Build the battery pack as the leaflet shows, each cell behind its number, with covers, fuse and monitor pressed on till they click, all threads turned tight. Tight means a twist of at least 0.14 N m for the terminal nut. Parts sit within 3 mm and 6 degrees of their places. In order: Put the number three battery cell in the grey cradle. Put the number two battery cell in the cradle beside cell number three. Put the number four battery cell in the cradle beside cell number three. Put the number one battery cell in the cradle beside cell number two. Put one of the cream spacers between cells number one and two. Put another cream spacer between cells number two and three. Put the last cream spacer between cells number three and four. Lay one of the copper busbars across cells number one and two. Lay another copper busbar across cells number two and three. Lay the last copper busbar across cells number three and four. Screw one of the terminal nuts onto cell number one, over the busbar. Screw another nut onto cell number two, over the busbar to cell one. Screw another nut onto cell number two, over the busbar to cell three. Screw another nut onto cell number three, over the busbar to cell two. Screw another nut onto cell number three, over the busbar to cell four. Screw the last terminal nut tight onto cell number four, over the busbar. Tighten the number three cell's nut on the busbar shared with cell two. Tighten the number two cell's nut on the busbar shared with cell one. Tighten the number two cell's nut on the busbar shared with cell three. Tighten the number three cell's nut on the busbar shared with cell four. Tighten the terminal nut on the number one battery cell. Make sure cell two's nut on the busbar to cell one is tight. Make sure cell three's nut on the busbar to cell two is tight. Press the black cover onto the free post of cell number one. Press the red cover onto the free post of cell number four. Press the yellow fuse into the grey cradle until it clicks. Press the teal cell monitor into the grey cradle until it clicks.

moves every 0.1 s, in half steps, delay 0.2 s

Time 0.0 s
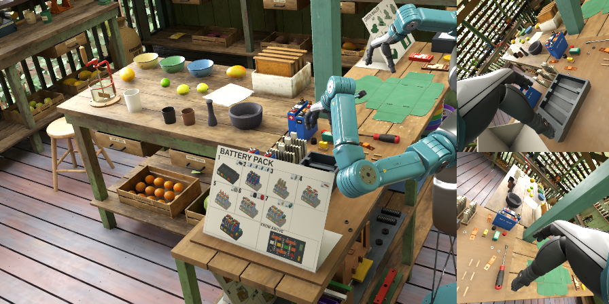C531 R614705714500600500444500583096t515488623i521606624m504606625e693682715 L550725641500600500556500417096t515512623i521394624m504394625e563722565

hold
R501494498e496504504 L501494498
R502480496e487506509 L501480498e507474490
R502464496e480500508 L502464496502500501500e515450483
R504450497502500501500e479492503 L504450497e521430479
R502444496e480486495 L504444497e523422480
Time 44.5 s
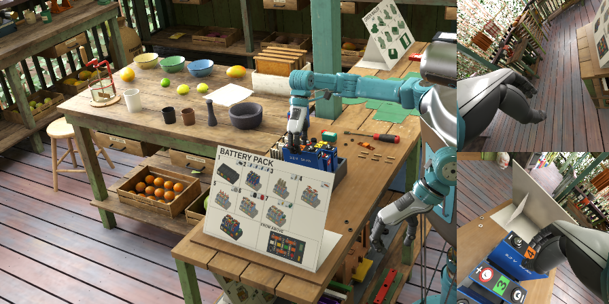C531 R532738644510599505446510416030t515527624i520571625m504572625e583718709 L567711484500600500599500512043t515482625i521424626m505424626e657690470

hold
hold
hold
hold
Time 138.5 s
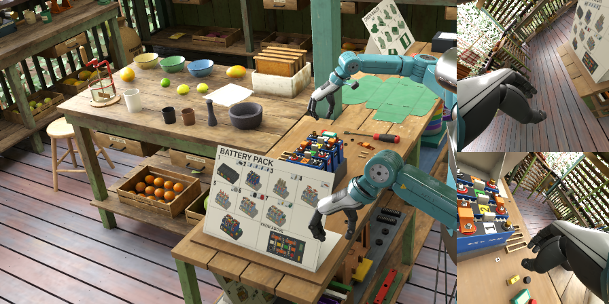C531 R561746707498600501400499493025t515527624i521567625m504567625e656713714 L536711496500600500598500478043t515482625i521424626m505424626e616689453

R605564527501456498500
R605568518501458498500
R599570511501462498500
R588572508499468497500
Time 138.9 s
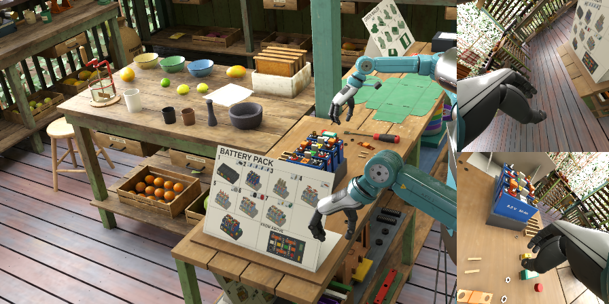C531 R582758716499600501407499462025t515527624i521567625m504567625e674713714 L536711496500600500598500478043t515482625i521424626m505424626e616689453

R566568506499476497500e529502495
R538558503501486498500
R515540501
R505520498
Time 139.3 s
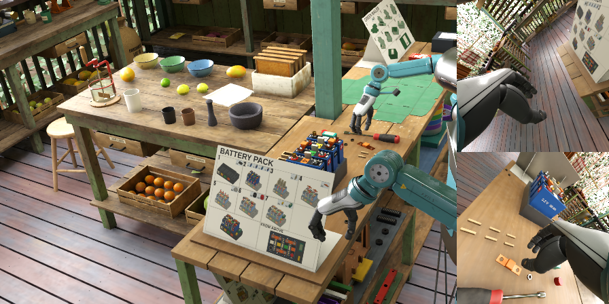C531 R600773718500600500418500442025t515527624i521567625m504567625e684711712 L536711496500600500598500478043t515482625i521424626m505424626e616690453

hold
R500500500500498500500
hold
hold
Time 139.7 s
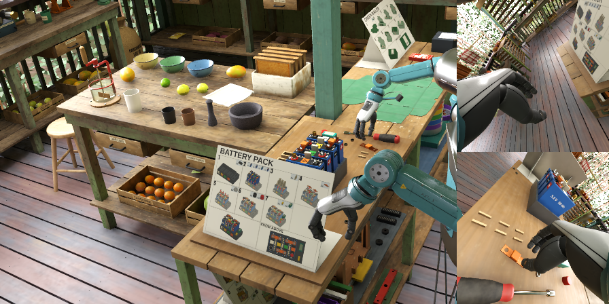C531 R602778718500600501420500440025t515527624i521567625m504567625e685712712 L536711496500600500598500478043t515482625i521424626m505424626e616690454

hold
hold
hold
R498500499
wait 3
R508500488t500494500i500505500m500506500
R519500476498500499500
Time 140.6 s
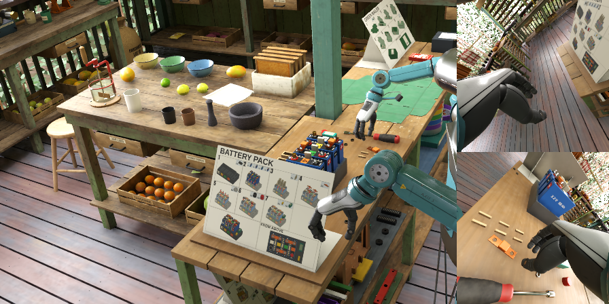C531 R602778718500600501420500440025t515527624i521567625m504567625e684712712 L536711496500600500598500478043t515482625i521424626m505424626e616690454

R529498463
R533498456i500502500
R528500461
R520500472e524500492
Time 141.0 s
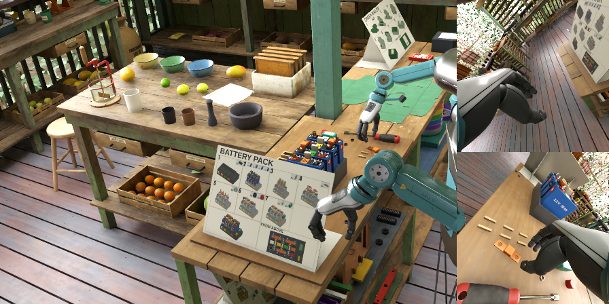C531 R605778714500600500420500440036t515522624i521572625m504572625e688711711 L536711496500600500598500478043t515482625i521424626m505424626e616690454

R512500486
hold
R500502500498500499500
hold
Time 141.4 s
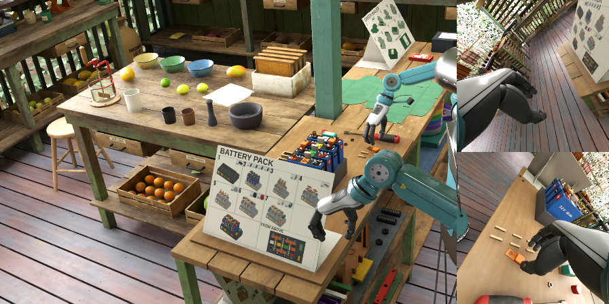C531 R610777707500600500420500440037t515521624i521573625m504573625e694710709 L536711496500600500598500478043t515482625i521424626m505424626e616689453

hold
R501514498
R499528497
R498536499
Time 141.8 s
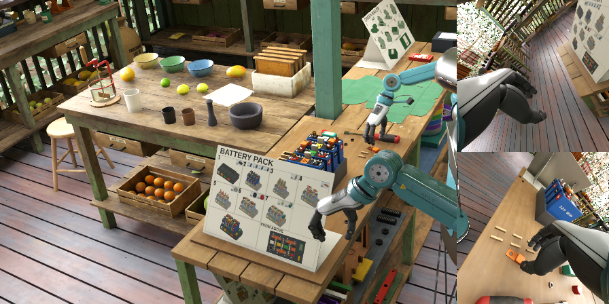C531 R610778707500600500420500440037t515521624i521573625m504573625e693710709 L536711496500600500598500478043t515482625i521424626m505424626e616689453

R497536501502502501500
R500532500
R500526500
R500516500
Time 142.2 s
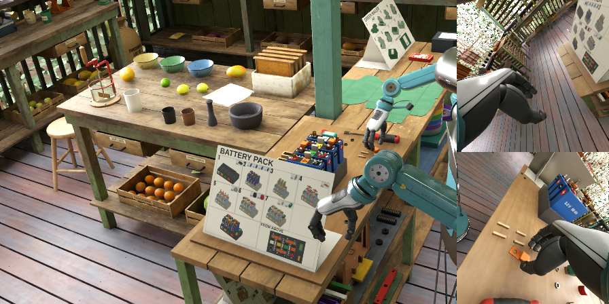C531 R610784707500600500420500440037t515521624i521573625m504573625e692710710 L536711496500600500598500478043t515482625i521424626m505424626e616689453

hold
hold
hold
hold
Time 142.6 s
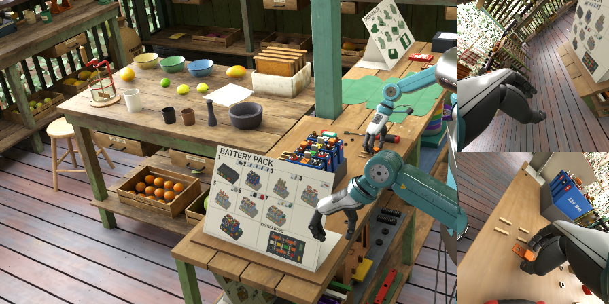C531 R610788707499600500420500441037t515521624i521573625m504572625e691711710 L536711496500600500598500478043t515482625i521424626m505424626e616689453

Rm500501500
hold
Rm500502500
Rm500502501
hold
Rt500504500i500495500m500497501
Rt500505500m500496500
Ri500495500m500495500
Rt500504500i500495500m500495500
Rt500504500i500495500m500495500
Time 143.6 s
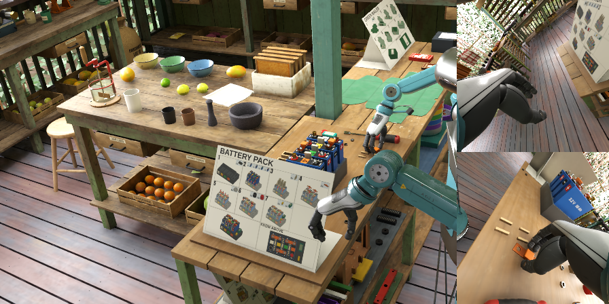C531 R610788707500600500420500440030t515525624i521569625m504570625e691711710 L536711496500600500598500478043t515482625i521424626m505424626e616689453

Ri500495500m500495500
Rt500504500i500494500m500495500
Rt500504500i500494500m500495500
Rt500501500i500498500m500499500
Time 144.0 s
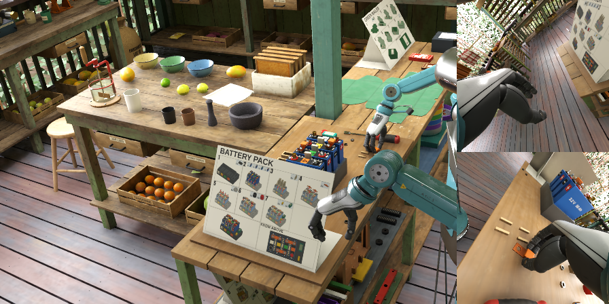C531 R610788707500600500420500440020t515528624i521563626m504564625e691711710 L536711496500600500598500478043t515482625i521424626m505424626e616689453

Rt500509498i499494498m500498499
Rt501516495i499490496m500496498
Rt502520493i499488495m500494497
hold
Rt502520494i499486495m501492497
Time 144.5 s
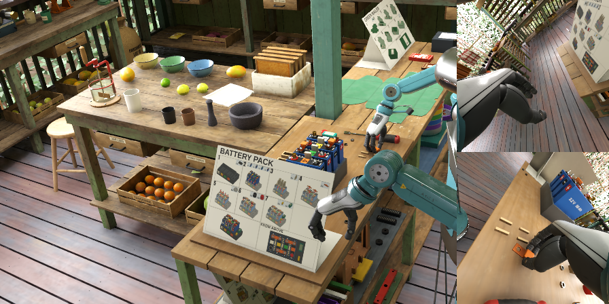C531 R610788707500600500420500440017t515530624i521561626m504562626e691711710 L536711496500600500598500478043t515482625i521424626m505424626e616689453

Rt502519494
hold
hold
R500480500
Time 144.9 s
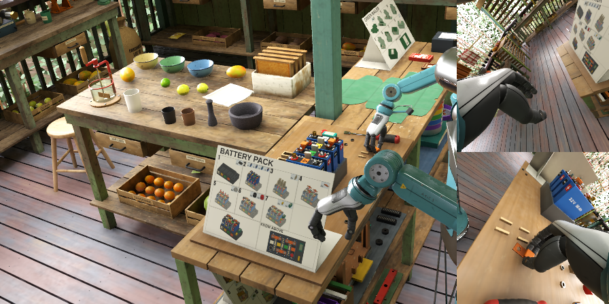C531 R610788707500600500420500440016t515530624i521561625m504561625e691711710 L536711496500600500598500478043t515482625i521424626m505424626e616689453

R497460501
R487436498498504499500
R474420494498508499500
R452408489500516500500
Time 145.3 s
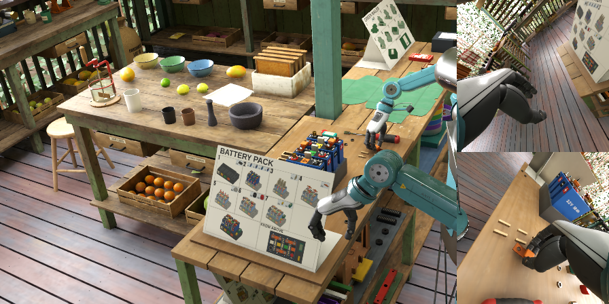C531 R610784707500600501420500440016t515530624i521561625m505561625e692710710 L536711496500600500598500478043t515482625i521424626m505424626e616689453

R431406486500524500500
R413410481500530500500
R403418479500534500500
R397426474499536502500
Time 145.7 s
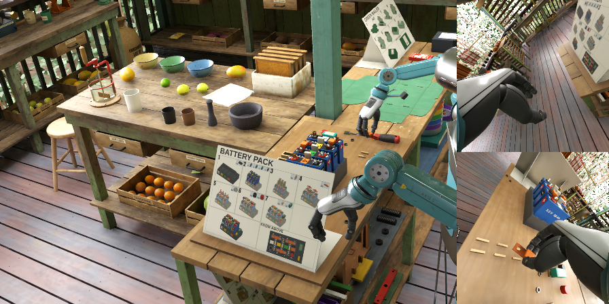C531 R600766705500600500414500449016t516530624i521561625m505561625e690710711 L536711496500600500598500478043t515482625i521424626m505424626e616689453

R397432469499538502500
R399438457500542500500
R401444442500546500500
R410452424499548502500e384498491
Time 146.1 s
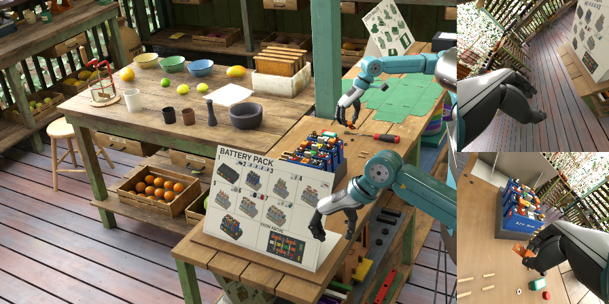C531 R580750700500600500404500472016t516530624i521561625m505561625e673712714 L536711496500600500598500478043t515482625i521424626m505424626e616689453

R419460411499548502500e382490482
R430470398502548501500e380486472
R440478387500548500500e376480457
R451486382499548502500
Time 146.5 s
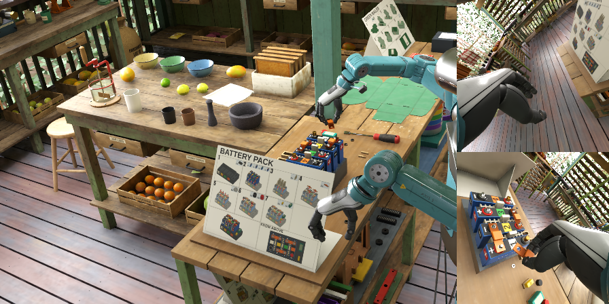C531 R561740686500600500400500505016t516530624i521561625m505561625e649713713 L536711496500600500598500478043t515482625i521424626m505424626e616690453

R459492379499546502500
R467506386500542500500
R472516399500536500500
R481526430500524500500
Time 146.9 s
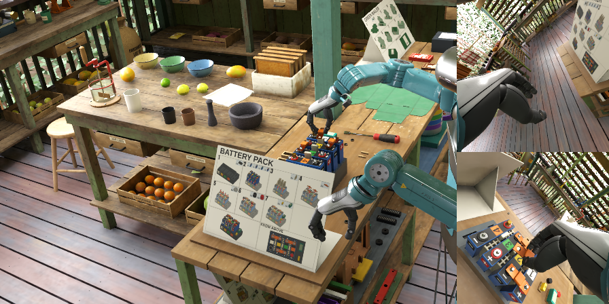C531 R550737662500600500407500538016t516530624i521561625m505561625e624709702 L536711496500600500598500478043t515482625i521424626m505424626e616689453

R493534461500514500500
R498526486
hold
hold
